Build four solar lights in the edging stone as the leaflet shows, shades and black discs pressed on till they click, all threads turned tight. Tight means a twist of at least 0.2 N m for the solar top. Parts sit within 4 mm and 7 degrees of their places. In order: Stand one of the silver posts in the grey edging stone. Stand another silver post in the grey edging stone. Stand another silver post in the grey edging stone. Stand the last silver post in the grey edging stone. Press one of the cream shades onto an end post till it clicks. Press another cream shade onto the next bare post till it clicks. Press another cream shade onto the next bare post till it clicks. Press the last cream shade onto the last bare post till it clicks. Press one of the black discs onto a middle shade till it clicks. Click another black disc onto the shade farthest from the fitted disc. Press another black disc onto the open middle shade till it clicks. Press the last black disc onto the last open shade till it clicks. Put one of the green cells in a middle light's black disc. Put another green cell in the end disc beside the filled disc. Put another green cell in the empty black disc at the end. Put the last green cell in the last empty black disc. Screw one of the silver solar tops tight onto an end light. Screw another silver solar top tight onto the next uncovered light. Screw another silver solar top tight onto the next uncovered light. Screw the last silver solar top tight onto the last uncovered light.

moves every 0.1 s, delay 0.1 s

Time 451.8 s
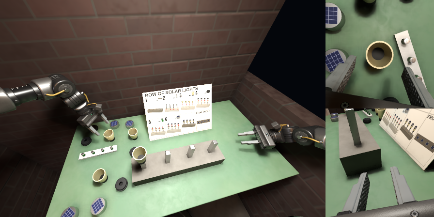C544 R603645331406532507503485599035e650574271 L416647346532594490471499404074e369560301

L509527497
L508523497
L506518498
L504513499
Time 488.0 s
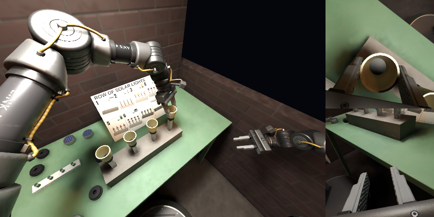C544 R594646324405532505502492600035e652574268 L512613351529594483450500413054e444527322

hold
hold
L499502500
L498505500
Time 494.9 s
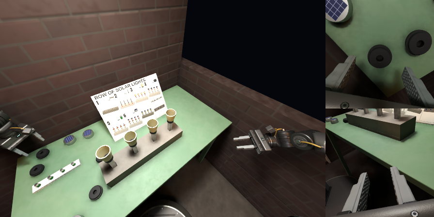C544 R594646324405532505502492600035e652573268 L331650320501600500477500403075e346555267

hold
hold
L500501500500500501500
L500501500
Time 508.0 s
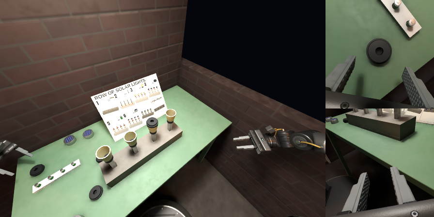C544 R594646324405532505502492600035e652574268 L332651301533594492478500402076e344557262

L508523499e500511499
L509528498e500515498
L509528498e500516498
L508525498
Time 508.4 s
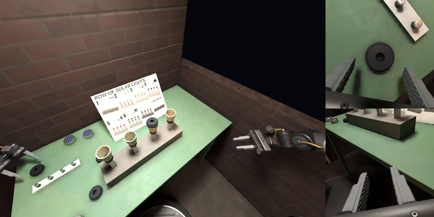C544 R594646324405532505502492600035e652574268 L336662300533594492478499402076e344563262

L507520499
L505515499
L503510499
hold
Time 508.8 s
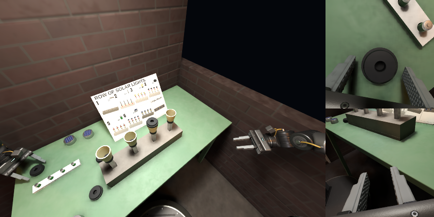C544 R594646324405532505502492600035e652574268 L338667299533594492478499402076e344565262

hold
L500501500
L501501500500500500460
L501502500500500500460
L500502500500500500460
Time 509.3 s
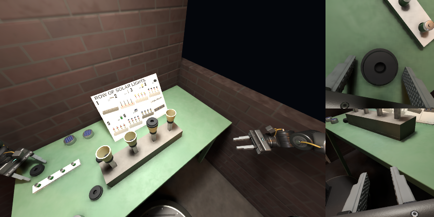C544 R594646324405532505502492600035e652574268 L338667299533594492478499402076e344565262

L500502500500500500460
L500501500500500500460
L500501500500500500490
L500501500500500500490
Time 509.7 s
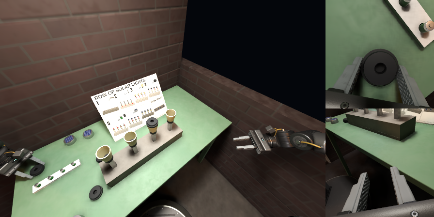C544 R594646324405532505502492600035e652574268 L338668299533594492478500402055e344566262

L500501500500500500490
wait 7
L502491500500501499500
L507481501500503498500
L521470503501508495500
L536466505502513493500
L546464506502516491500
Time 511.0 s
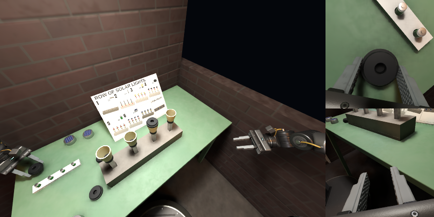C544 R594646324405532505502492600035e652574268 L343659300536593491471502404055e343561259

L550465505503517491500
L551467505503517492500
L552468505503517493500
L552469505503517494500
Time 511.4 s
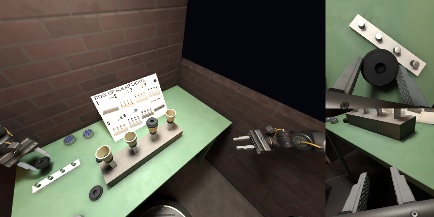C544 R594646324405532505502492600035e652574268 L365644303543589485448511415055e342558257

L552470504504516495500
L552470503504516496500e501488507
L551471502504516497500e504484512
L552471502504517499500e506481518
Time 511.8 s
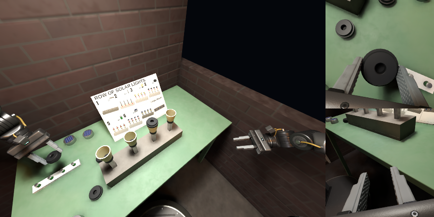C544 R594646324405532505502492600035e652574268 L385631304543588480432518429055e343553260

L552472501503517500500e508481523
L552473501503517501500e513476529
L552473500502516502500e516474533
L552473499502517504500e521471538
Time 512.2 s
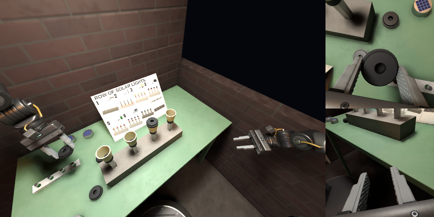C544 R594646324405532505502492600035e652574268 L403622304537590476418519445055e348545270

L551475498502517505500e526473541
L552476497501517506500e533469545
L552478495500516507500e543461546
L552481493500516508500e552459547
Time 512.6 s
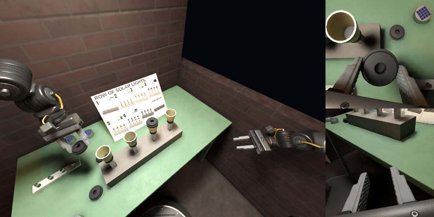C544 R594646324405532505502492600035e652574268 L426610303522593470406512469055e361532288

L549487491499516509500e557465545
L537500491499513508500
L522511494499509506500
L508512496499504503500
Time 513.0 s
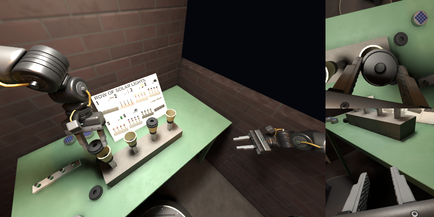C544 R594646324405531505502492600035e651574268 L440608300505594467401500486055e380523303

hold
hold
hold
hold
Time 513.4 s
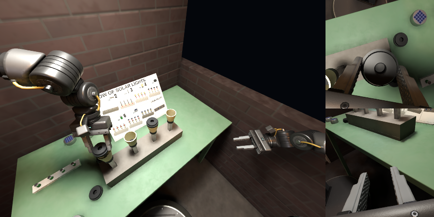C544 R594646324405532505502492600035e652574268 L441610299504594467401500487055e382524305

L500502501
L500504502
L499506502
L500507501
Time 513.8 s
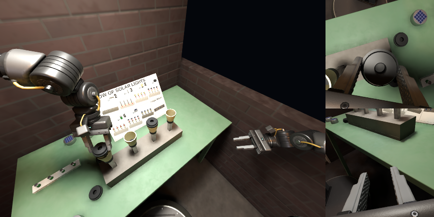C544 R594646324405532505502492600035e652574268 L441611300504594467401500487055e382524305

L500508500
L500507500
L500507499
L500507500
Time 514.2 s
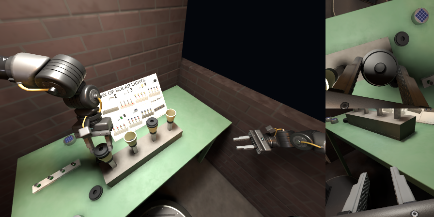C544 R594646324405532505502492600035e652574268 L441613300504594467401500487055e382526306

L500508500
L500507500
L500509500
L499511500
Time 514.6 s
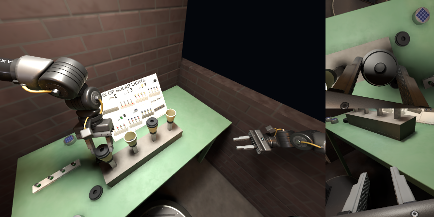C544 R594646325405531505502492600035e651574268 L441614300504594466401500487055e382527307

L498513500
L498515500
L499502501500500500500
L498501500
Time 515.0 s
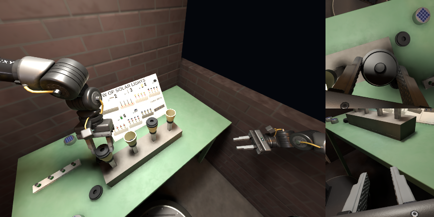C544 R594646325405531505502492600035e651574268 L441615301504594466401500487055e382528307

hold
hold
hold
hold
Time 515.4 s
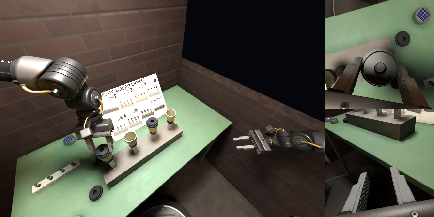C544 R594646325405532505502492600035e652574268 L441614300504594467401500487055e382527307

hold
L499502500500500501517
hold
hold
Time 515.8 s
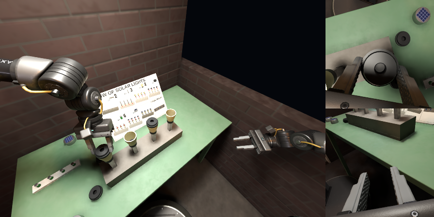C544 R594646324405532505502492600035e652574268 L441615300504594467401500487060e382528307

hold
hold
hold
L499491503
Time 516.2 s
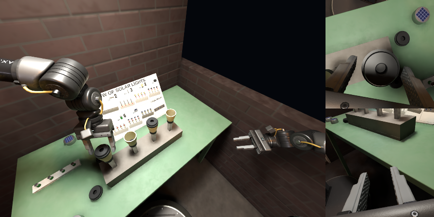C544 R594646324405532505502492600035e652574268 L441615300503594467401499487072e383527307

L496481507500499500504
L483476512502494499500
L468479513503487497500
L454493508503482495500
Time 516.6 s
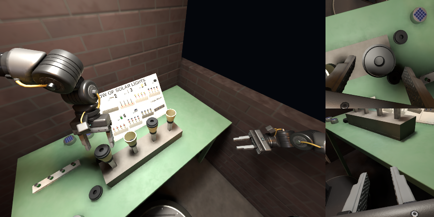C544 R594646324405531505502492600035e651574268 L437607303506595468402500482076e375524299

L448509499503481495500e446518451
L454527488502481497500
L466537480501481498500
L478545473499480499500
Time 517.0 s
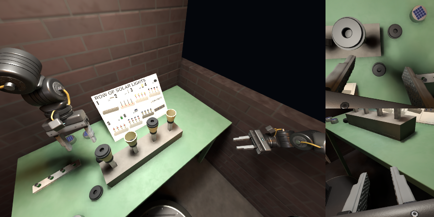C544 R594646324405532505502492600035e652574268 L419612302519595475410507457076e357534281

L487548470499480499500
L495550468498480500500
L500551467498480501500e487529481
L505549468497480502500
